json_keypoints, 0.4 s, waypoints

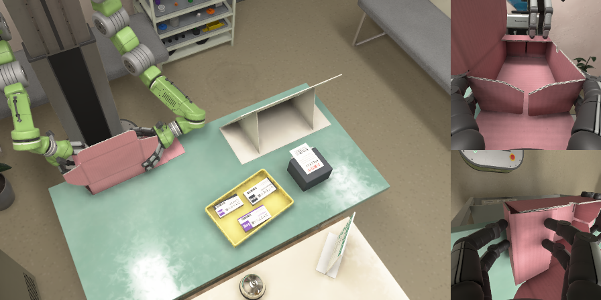R 424 -95 925, 0 45 -89, -4 89 45, 53, tips 19 -34 147, 18 35 146, -18 34 146, -18 -35 147. L 452 104 897, 3 -98 -21, -100 -3 0, 126, tips 19 79 142, 18 -79 141, -18 -80 141, -18 81 141. Base. Camera 1343 -23 2266, -46 26 -85, 46 89 3
{"right": {"points": [424.3, -149.2, 1031.9, 425.2, -127.1, 908.4, 422.2, -62.0, 941.7], "thumb": [18.6, -34.2, 146.6], "index": [18.4, 35.0, 146.4], "middle": [-18.4, 33.6, 146.0], "ring": [-18.4, -34.6, 146.6]}, "left": {"points": [449.0, 221.0, 921.7, 379.0, 101.7, 896.9, 525.1, 105.7, 896.6], "thumb": [18.8, 79.5, 141.9], "index": [18.4, -79.3, 141.0], "middle": [-18.4, -80.1, 141.2], "ring": [-18.4, 80.7, 140.7]}, "base": [0.0, 0.0, 0.000]}

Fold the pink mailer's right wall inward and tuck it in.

{"right": {"points": [415.8, -122.1, 1023.4, 431.0, -123.1, 899.1, 426.0, -54.4, 918.5], "thumb": [18.6, -31.9, 146.1], "index": [18.4, 32.6, 146.4], "middle": [-18.4, 29.1, 145.8], "ring": [-18.4, -31.2, 146.2]}, "left": {"points": [449.1, 220.8, 922.1, 379.0, 101.6, 897.0, 525.1, 105.4, 896.6], "thumb": [18.2, 61.9, 147.9], "index": [18.4, -57.6, 148.1], "middle": [-18.4, -47.2, 149.9], "ring": [-18.4, 55.6, 148.3]}}
